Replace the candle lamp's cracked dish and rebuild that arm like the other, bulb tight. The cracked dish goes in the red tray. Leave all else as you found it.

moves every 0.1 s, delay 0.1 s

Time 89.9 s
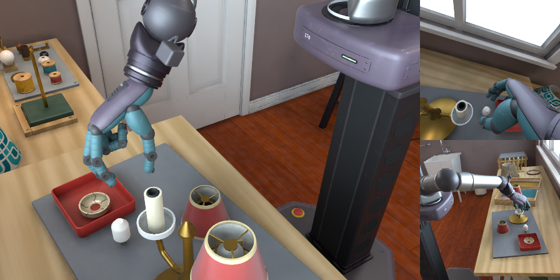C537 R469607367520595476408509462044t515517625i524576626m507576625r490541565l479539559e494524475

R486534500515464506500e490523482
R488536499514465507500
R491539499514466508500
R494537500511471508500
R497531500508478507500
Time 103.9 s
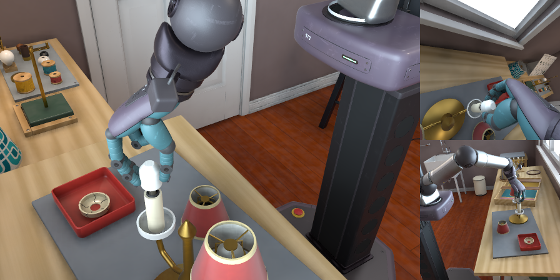C537 R480597355517598495405517527023t515528624i524565625m506566625r490541558l479540554e500509438

R502499503500565500500
R502499502500565500500m500491496r500501499l500501498
R502499502500565499500
R502499502500565499500
R502499502500565499500r499501499
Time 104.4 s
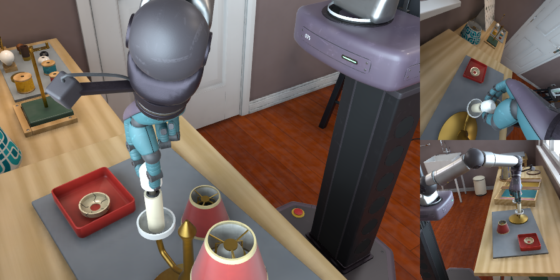C537 R480597355505598483470517594023t514529624i524566625m506567625r490542557l478541551e502515423

R503499501500565500500
R503499501500565500500
R503499501499564500500
R502499500499564500500
R502499500499565500500
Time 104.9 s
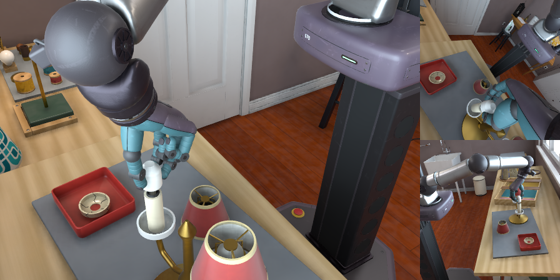C537 R480597355489598486560517578023t515529624i524566625m506567625r490542556l478541551e501522419

R502499500500565500500
R501499500500565500500e488500532
R501499499500565500500e487501539
R501499500499564500500e486503547
R500499500499560500500
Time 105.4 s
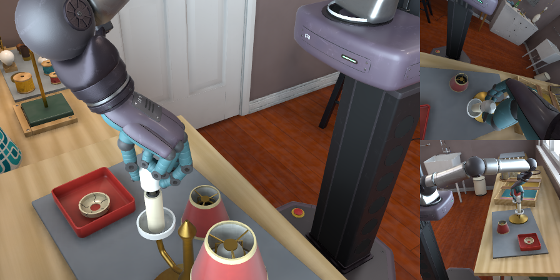C537 R480597355483598502598518494023t515528624i524566625m506567625r489542556l478541551e496523430

R500499500499552500500e495493537
R500499500500535500500
hold
hold
hold
